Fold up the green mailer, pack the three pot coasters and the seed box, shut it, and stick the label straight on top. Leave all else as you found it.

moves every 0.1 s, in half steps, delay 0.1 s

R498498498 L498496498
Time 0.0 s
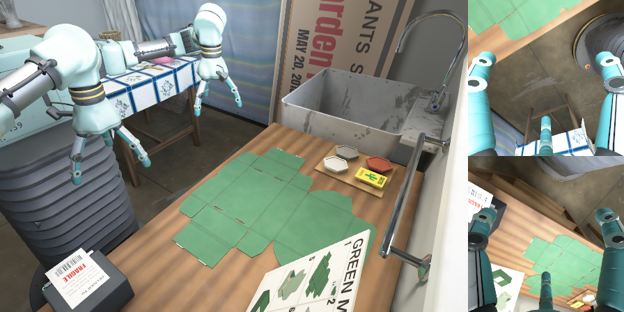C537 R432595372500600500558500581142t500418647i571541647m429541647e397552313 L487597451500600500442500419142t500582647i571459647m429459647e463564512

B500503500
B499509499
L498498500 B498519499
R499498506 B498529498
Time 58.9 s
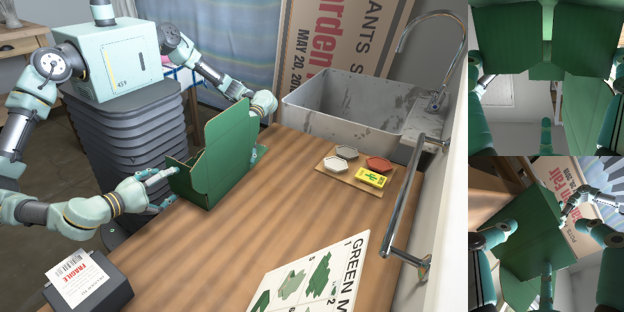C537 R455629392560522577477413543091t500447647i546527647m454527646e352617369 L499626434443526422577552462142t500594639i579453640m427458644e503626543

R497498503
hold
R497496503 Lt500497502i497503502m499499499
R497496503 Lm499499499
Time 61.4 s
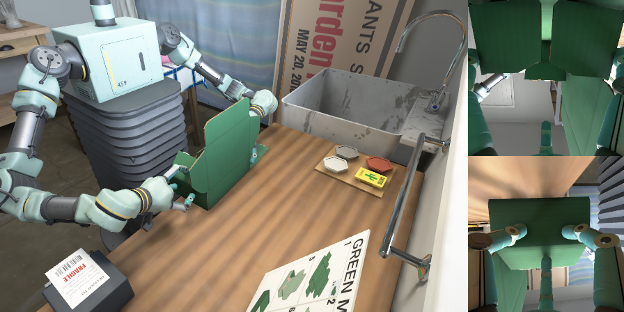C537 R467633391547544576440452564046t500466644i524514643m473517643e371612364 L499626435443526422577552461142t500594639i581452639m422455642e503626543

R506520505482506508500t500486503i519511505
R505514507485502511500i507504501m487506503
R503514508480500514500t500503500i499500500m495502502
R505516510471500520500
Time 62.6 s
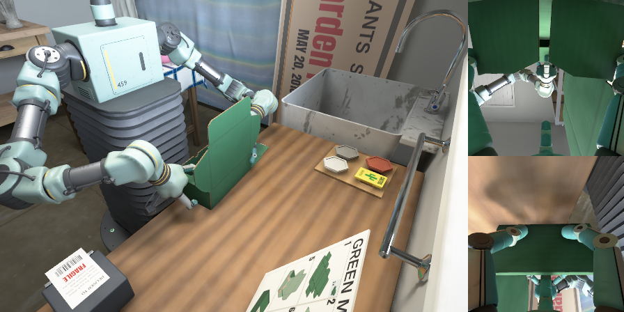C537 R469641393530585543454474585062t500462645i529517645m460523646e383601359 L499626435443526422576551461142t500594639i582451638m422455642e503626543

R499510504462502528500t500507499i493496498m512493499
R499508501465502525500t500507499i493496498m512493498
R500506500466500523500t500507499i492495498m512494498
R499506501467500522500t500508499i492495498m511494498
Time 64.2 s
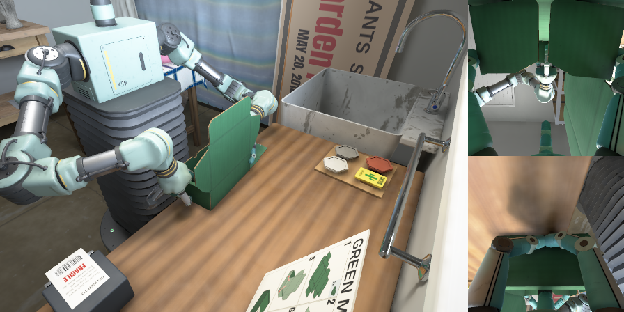C537 R468643391520593530456481588006t500492641i507501641m484507645e388596358 L499626434443526422576552461142t500593640i581451639m422455642e503626543

R497488497511500491500t500512494i483493489m524488485
Rt500513493i481492488m525487484
R497494500504500496500i481492487m526487482
Rt500513492i480491486m528486481
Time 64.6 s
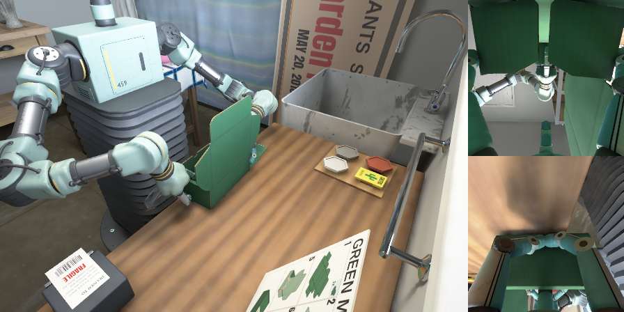C537 R468642391524591535456478587006t500493642i506501641m483508646e385597358 L499626434443526422576552461142t500593640i581451639m422455642e503626543

Rt500514491i479491485m529486480
Rt500515490i478490484m529485479
Ri478490483m530485478
R499496501500500500500t500514491i479491485m529485479
R499500501497500503500t500510494i484494490m523489485
R500502503495500503500t500506497i488496494m519491489
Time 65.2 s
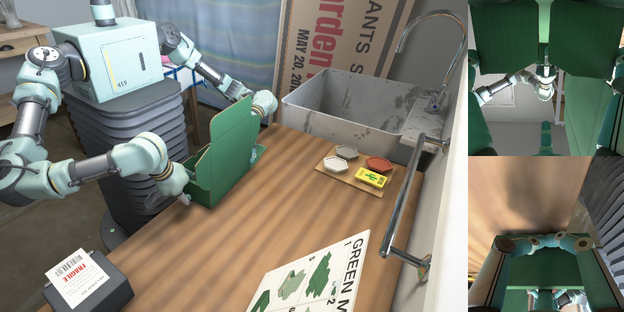C537 R468642391524590535456478587006t500493642i506501641m483508646e385597358 L499626434443526422576552461142t500593640i581451639m422455642e503626543

R500506503493500505500t500503499i492498497m515494492
R500506503490500505500t500499501i498501500m509497496
R499508501490500505500t500498501i498502501m507498497
R499506501490500505500i499502501m506498497
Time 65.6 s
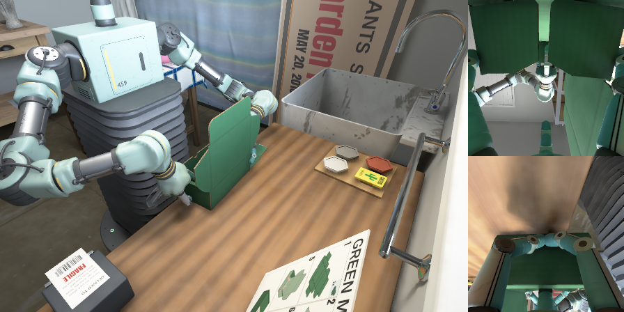C537 R468643391522592532456480588007t500491643i507501642m483508646e386597358 L499626434443526422576552461142t500593640i581451639m422455642e503626543

R499508501492500506500t500497501i501503501m504499498
R500508503491500508500t500499501i500503501m504498498
R500508503491500508500t500501500i498501500m506497497
R500506503492500506500t500503499i497500499m507496497
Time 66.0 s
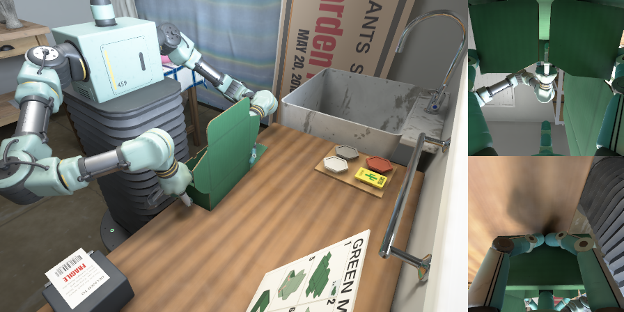C537 R468645391519594527457483589010t500488645i508503643m484509646e389596358 L499626434443526422576551461142t500593640i581451639m422455642e503626543

Ri496500499m507496497
R499504501496500502500t500502499i496500499m507496497
hold
hold
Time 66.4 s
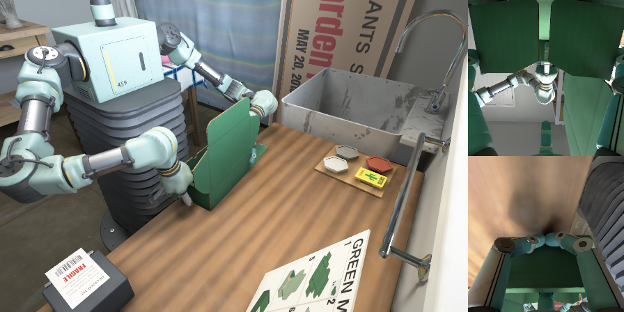C537 R468645391517596524457485589008t500490644i508502643m484509645e391595358 L499626434443526422576551461142t500593640i581451639m422455642e503626543

hold
R499498501 L499498501500500500500
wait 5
Rt500501500i497501499m505496498
Rt500500501i499502500m504497499
R497500500
Ri498501500m505497498
Rt500501499i497501499m506497497
Rt500502499i497500499m507496497
R499500501i496500499
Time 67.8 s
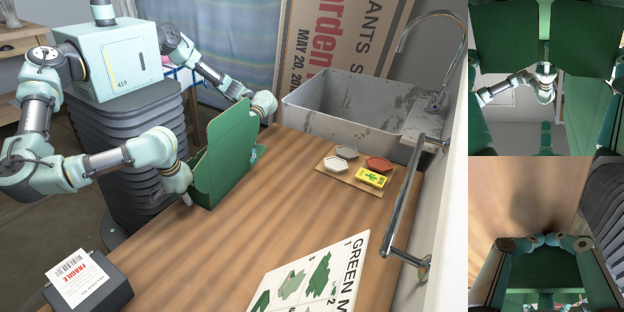C537 R468645391517596524457485589008t500490645i508502644m484509646e391595358 L499626434443525422576551461142t500593640i581451639m422455642e503626543

hold
Rt500503499i495499498m509495496
R499502501t500504497i493498496m511494494
R499506501497500500500
R499508501496500502500t500505498i491497496m512493495
R499508501495500503500t500505498i492498496
R499508501
hold
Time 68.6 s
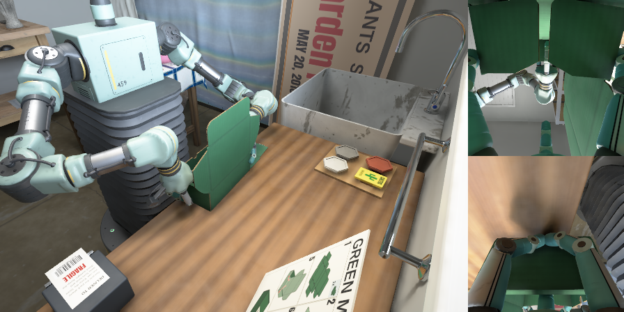C537 R468646391516596522457487589006t500491644i507501643m485509646e391595359 L499626435443525422576551461142t500593640i581451639m422455642e503626542

Rm512493494
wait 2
Rt500503499i494499498m509495496
Rt500502499i496500499m508495496
Rt500501500i497501500m507496497
Rm506496498
Rt500501500i498501500m505497498
Rt500501500i498502500
hold
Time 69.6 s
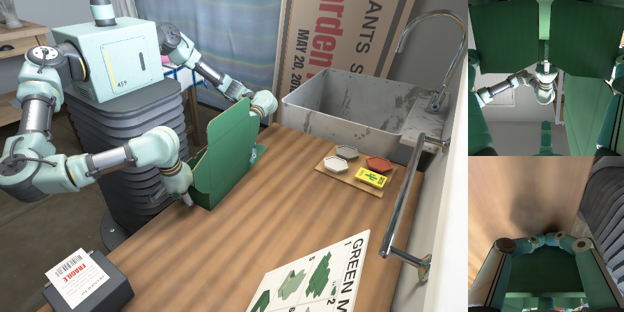C537 R468646391515596521457487589007t500491644i508502644m485509646e392595359 L499626434443525422576551461142t500593640i581451639m422455642e503626542

Rt500499500
Rm505497498
Ri499502500
Rm504497498
hold
hold
Rt500499501
Ri500502500m503497498
Rm503498499
Rt500498502i500502501
Rm503498499
hold
Rt500497501
hold
Ri500501500
hold
Rm503498499
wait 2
R497498500t500499501i500501500m501499499
R497492500t500500501i499500500m500500499
R496486499t500498500i501501500m499501500
R496482499t500497500i503502500m498501500
R497478497t500495500i504502500m497502500
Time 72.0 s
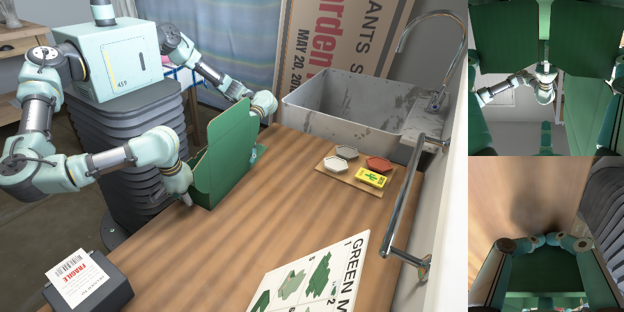C537 R468646391515597521457487589010t500490645i508503645m483510646e392594359 L499626434443526422576551461142t500593640i581451639m422455642e503626543

R497474497t500490501i510506501m494504500
R497456497503500497500t500482501i516510501m487508499
R496436499508500494500t500494501i506505501m496502499
R496414499516500488500t500491501i509506501m491504499
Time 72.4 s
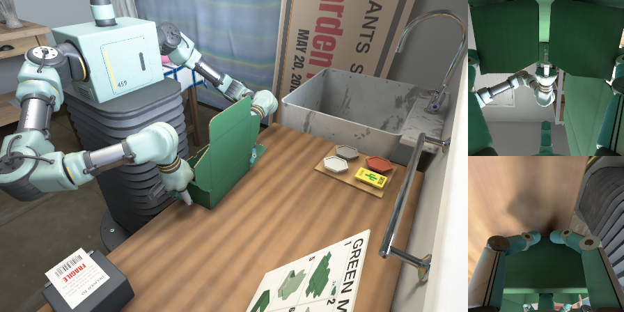C537 R468643391515596522457487589031t500479646i517509645m474515647e392592358 L499626435443526422576551461142t500593640i581451639m422455642e503626543

R496404499527500481500t500496501i504503501m497501499
R497410500538500472500
R497424503549500466500t500501500i499500500
R500442506557500460500t500509497i488494496m510494498
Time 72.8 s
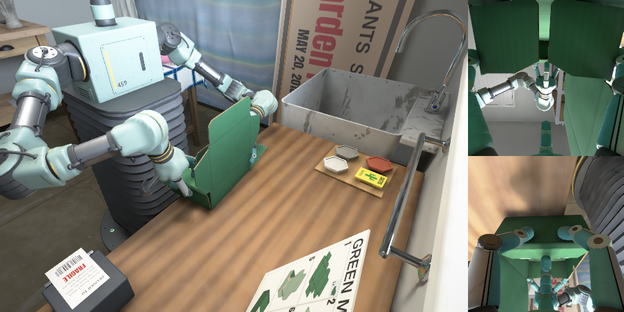C537 R468630391523592532456481588048t500471647i525514647m467519646e387590356 L499626435443526422576551461142t500593640i581451639m422455642e503626543

R502456507561500458500t500519493i477488490m522488493
R506472508561500455500t500525488i470484482m531482485
R506486511561500455500t500523488i474485482m528484484
R508500512560500457500t500487507i515509509m493504507
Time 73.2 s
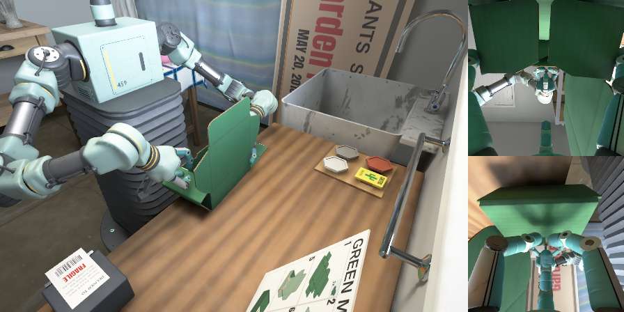C537 R469622392539572557450465579006t500489640i506503638m486508640e378598357 L499626435443526422576551461142t500593640i581451639m422455642e503626543

R508510512557502460500t500484508m487508510
R506524511543502469500
R505534507
R502538504t500499500
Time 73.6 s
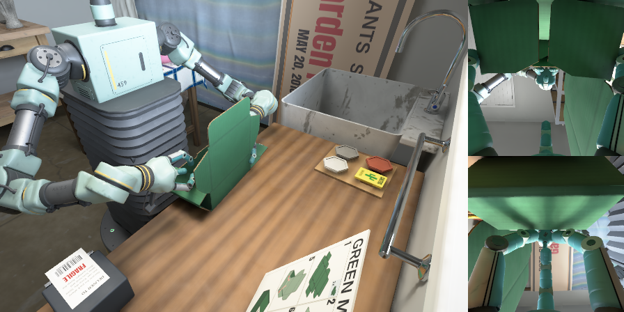C537 R471622395552543574442455568027t500478646i518511646m481511646e372610363 L499626435443526422576551461142t500593640i581451639m422455642e503626543

R502536504t500500499
R500534503
R499532501t500498500i502500500
R497532503t500496502i504498500
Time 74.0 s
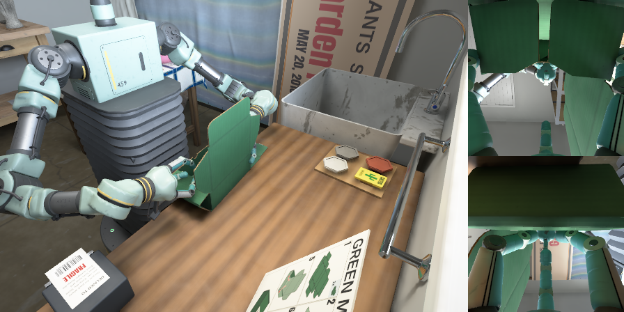C537 R471627395554537576440454565029t500479645i518514646m479512647e371614365 L499626435443526422576551461142t500593639i581451639m422455642e503626543

Rt500494503i505498500
Rt500492504i506497501
Rt500490504
Rt500488505i508495502
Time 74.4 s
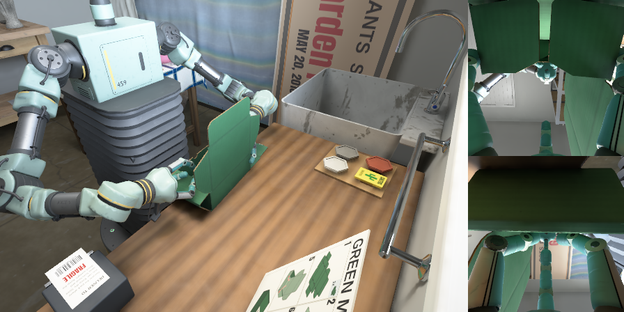C537 R471627394555536576439455565028t500482644i516517645m479512647e371615365 L499626435443526422576551461142t500594639i581452639m422455642e503626542

Rt500487505i509494502
Rt500485505i510494502
Rt500484505i510493502
Rt500483505i511493502
Rt500482506i512492502
Rt500481506i513492502
R498532506t500480506i513492502
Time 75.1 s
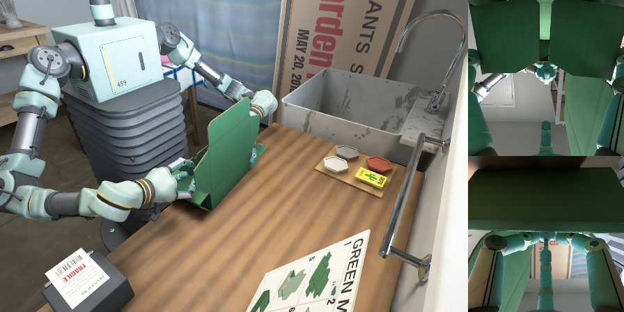C537 R471627394555536576439455565028t500481644i516516646m479512647e371615365 L499626435443526422576551461142t500594639i581452639m422455642e503626542

R498536506t500479506i514491502
R498542506t500478506i515491502
R499546504t500477506i516490501
Rt500476506
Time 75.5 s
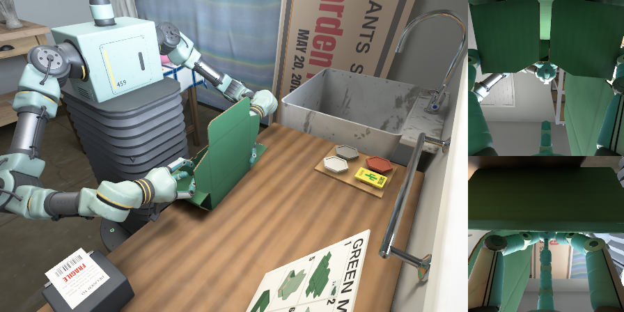C537 R471627395555536576439455565028t500481645i516516646m479512647e371615365 L499626435443526422576551461142t500594639i581452639m422455642e503626542

Ri517490501
Rt500475506i518489501
Rt500474506
Ri519489501
Rt500473506i520488501
Ri521488502
Rt500472506
Ri522487501
Rt500471506i523487501
Ri524486501
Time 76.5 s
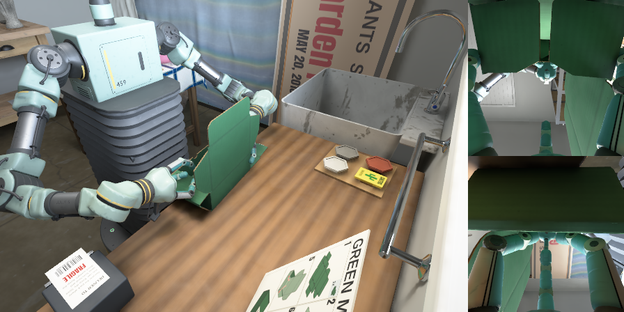C537 R471627395555535576440454565028t500480645i517515646m479512647e371615365 L498626435443525422576551461142t500594639i581452639m422455642e503626542

Rt500470506
R500542503t500469506i526486501m499501500
R503522500498494506500t500468506i527486501
R507498495496490504500t500467505i529487500m498501500
R508486488496490504500t500467505i530487500
R504480480496492502500t500467503i531490499m497502500
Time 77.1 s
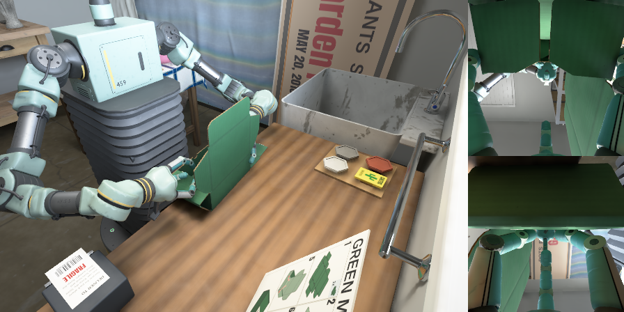C537 R471626395552536577439453564036t500472646i522511646m478513647e372614365 L499626435443525422576551461142t500594639i581452639m422455642e503626542

R494486471495494503500i527492499m497502500
R484496464493496505500t500481499i525494497m495503500
R475502459490498505500t500494498i504499499m501499498
R471506458490500505500t500524495i476497493m516491492
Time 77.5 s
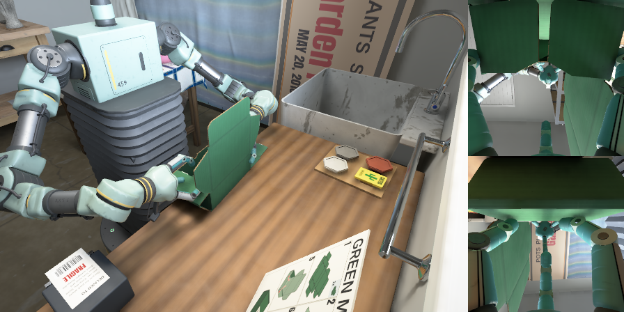C537 R471623391550538578437454562064t500448649i537507646m475515647e375610363 L499626435443526422576552461142t500593640i581451639m422455642e503626542

R469506459490500505500t500541489i459490483m529483482
R471500461490500505500t500541486i459489479m528484481
R472504465492500506500t500493502i515514506m479512507
R475510467492500506500t500484508i522516512m476515513
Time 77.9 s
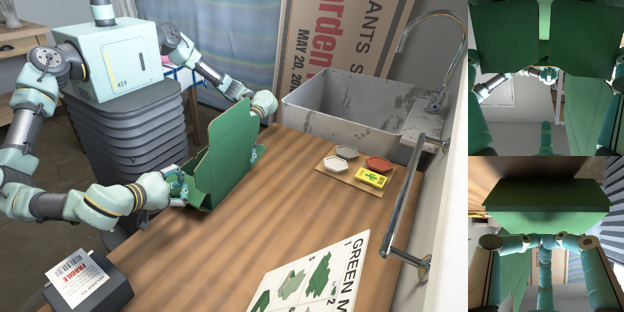C537 R467624384549543576438455565001t500486637i506499634m495500634e372607361 L499626434443526422576551461142t500593640i581451639m422455642e503626543

R480520471492500506500t500476508i527519511m472518511
R483528477492500506500t500495502i509507503m490506503
R489536485490500505500t500493500i510506501m490506501
R496540496490500505500t500482501i504502499m496502499
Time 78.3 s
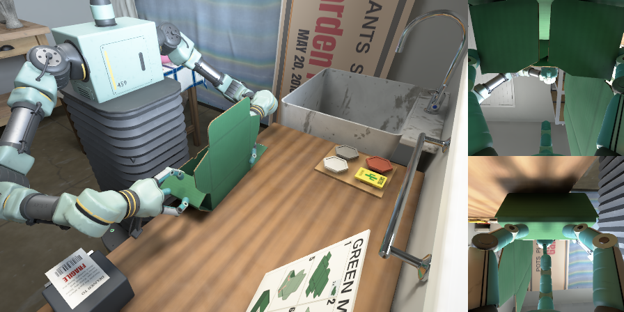C537 R464627380547548574440456567055t500464647i531518647m469518647e370605360 L499626434443526422576551461142t500593639i581451639m422455642e503626543

R506542514490500505500t500486501i501501500m499501500
R517538532492500506500t500500499i503502500m498502500e521524513
R525528547493500505500t500506498i504502500m496502500
R530518553495500503500t500502499i503502500m497502500
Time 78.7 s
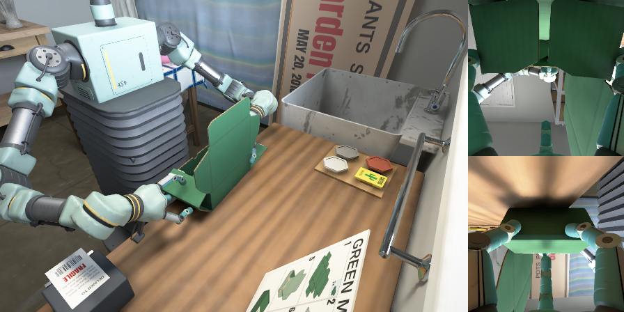C537 R465634381546552572441457568068t500454647i535520647m465520646e370606360 L499626434443526422576551461142t500593639i581451639m422455642e503626543

R531512552495500503500t500502500
R530510551493500505500t500503500i499499500m501499500
R522514538482500511500t500512498i486492497m514492497
R516514530470500519500t500520495i474486492m525485492
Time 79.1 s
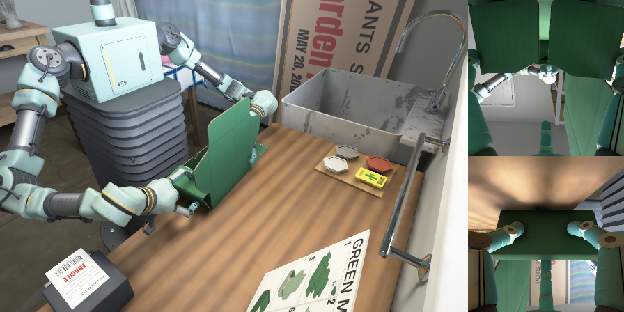C537 R469637388545555570442458570069t500458647i537520646m464521646e374609362 L499626435443526422576551461142t500593639i581451639m422455642e503626543

R510516519459500525500t500522494i470484489m528484489
R508514515452500530500t500515495i477489491
R506516514451500531500t500514496i482493494m524487490
R506512511451500531500t500507499i492499499m515492494
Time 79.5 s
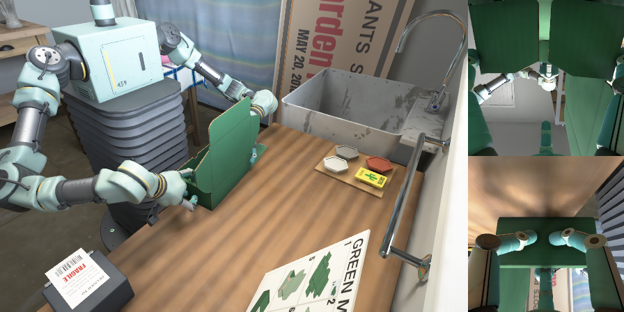C537 R471639391536573558446466577022t500478641i513504638m481510641e379605361 L499626435443526422576551461142t500594639i581451639m422455642e503626543

R504512511454500528500t500501502i500503504m507496499
R504514511456500528500t500493504i509509507m497502503
R502516510459500525500t500487505i516513509m490506505
R503512508462500525500t500492504i513511507m491505504
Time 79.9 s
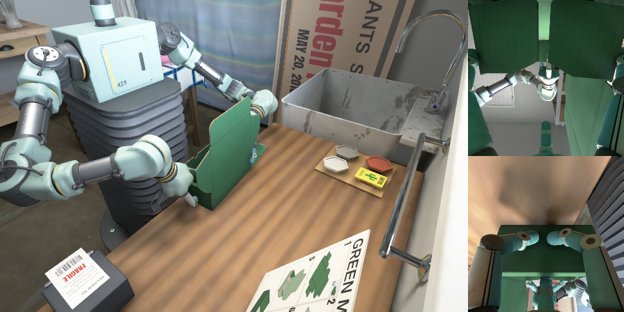C537 R471641391526588540450476584019t500480643i513503640m484509642e387598359 L499626435443526422576551461142t500594639i582451639m422455642e503626543

R502508504464500522500t500496502i509510505m493503503
R500506503466500520500t500502501i501503502m498501501
R499506501466500520500t500510496i486493494m514492494
R499506501470500519500t500522490i470483483m530483483
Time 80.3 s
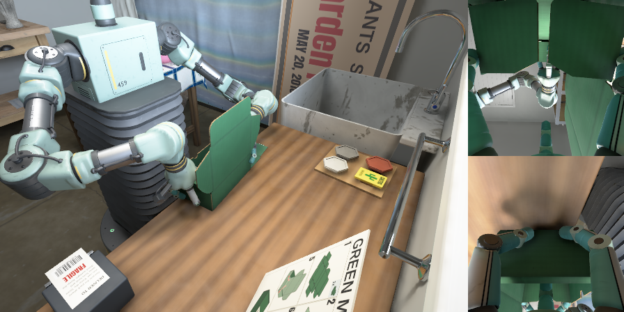C537 R472643392515596523452487587044t500472647i526515647m473515647e396593359 L499626435443526422576551461142t500594639i582451639m422455642e503626543

R497504500477500514500t500524488i468481479m533481479
Rt500513493i480490488m520489488
R497498500t500510495i486498493m518489488
Rt500512493i486501494m521486484
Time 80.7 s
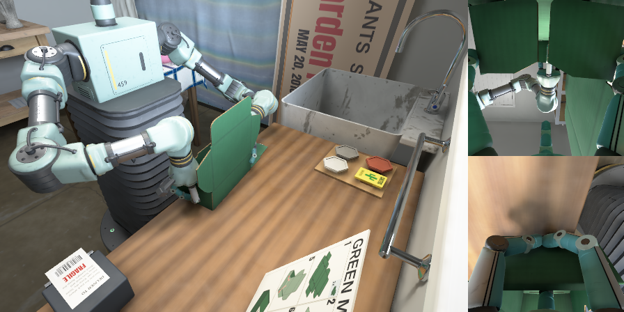C537 R471645391506599509453495588007t500487640i507498637m489507640e402589360 L499626435443526422576552461142t500594639i582451639m422455642e503626543

R496498499t500513492i485500492m523485482
R497498497500500500500t500519490i480498490m527482479
Ri479498490
R497498497t500519489i479498489m528481477
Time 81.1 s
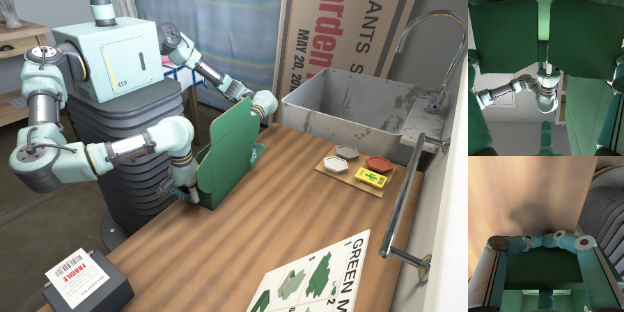C537 R471645391506599509454495588005t500488641i506498638m488507641e402588360 L499626435443526422576552461142t500594639i581451639m422455642e503626543

Rm529480475
R496498499i479499487
Ri478499487m529480474
hold
Rt499518488i478500487m529479473
hold
Rt499518488i478501487
Rt499518488i478502488m530478472
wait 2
R499500501499500501500t499513492i484507494m522481481
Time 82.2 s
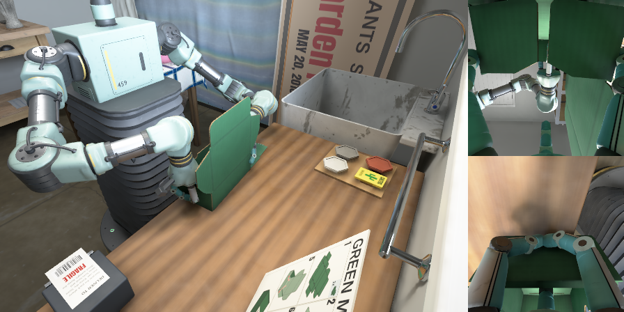C537 R471645391506599508454495588004t500490642i506498639m488507642e402588360 L499626434443525422576552461142t500593639i581451639m422455642e503626543

R499502501495500503500t499509495i489511498m518483485
R499504501490500505500t499506496i492514500m515484488
R499506501489500506500t499504498i495514502m513485490
R499508501488500508500t499503498i497513502m511486491
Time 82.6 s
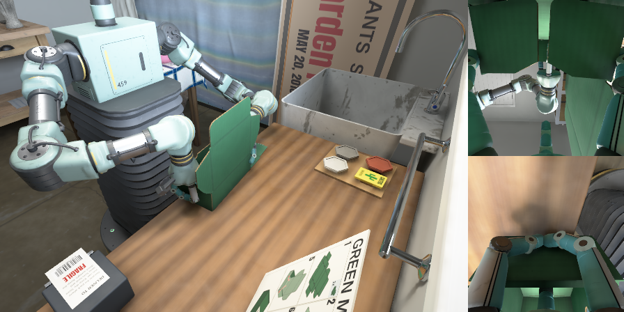C537 R471645391504600506454497589005t500489642i507500640m488507643e403588360 L499626435443525422576551461142t500593639i581451639m422455642e503626543

R499510501488500508500t499502499i498513503m510487493
R499512501488500508500t499502499i499512502m509488493
R499514501488500508500t499501500i499511502m508489494
R499516501489500509500t499501500i498509502m508489495
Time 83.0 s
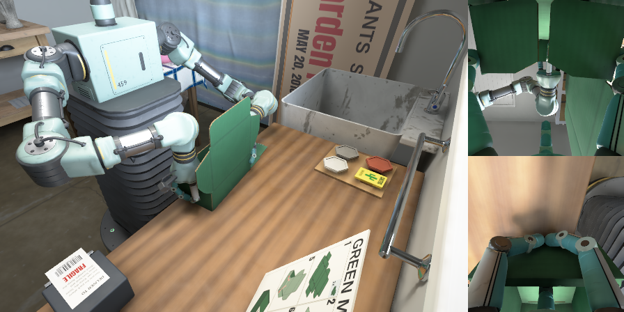C537 R471645391501600500454501589007t500489642i509503642m488507642e406586361 L499626435443525422576551461142t500593639i581451639m422455642e503626542

R499516501491500508500t499500500i498508501m508490495
R499516501492500506500t499500500m508490496
hold
Rt499500501i496506500m508492496
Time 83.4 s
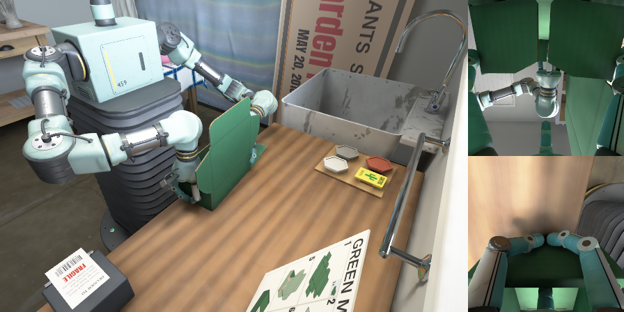C537 R471646391497600495454503588009t500488642i510505643m487506642e409584362 L499626435443525422576551461142t500594639i581451639m422455642e503626542

Rt499500501
Rt499500501
Rt499500500m508493496
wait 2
R499506499501498490500t499499500i497505500m507495496
R499504499503498479500t499499501m507495498
